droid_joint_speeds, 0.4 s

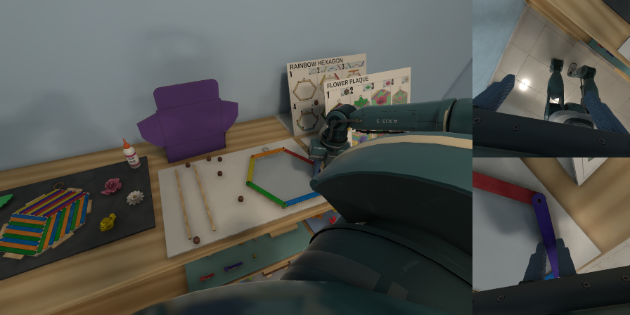R joints 74 106 -100 103 -91 64 -132, 252 -565 41, 0 1 -100, -78 -63 0, 17. L joints -13 127 45 132 -45 85 -121, 275 220 332, 0 0 -100, 0 -100 0, 110. Torso joints 410. Base. Head -41 42. Camera 92 -55 524, 56 -49 -67, -66 -75 0

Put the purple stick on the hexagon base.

[-0.03, -0.03, -0.05, -0.03, -0.01, -0.08, 0.00, 0.90, 0.00, 0.00, 0.00, 0.00, 0.00, 0.00, 0.00, 0.00, 0.000, 0.000, 0.000, 0.000, 0.00, 0.00]
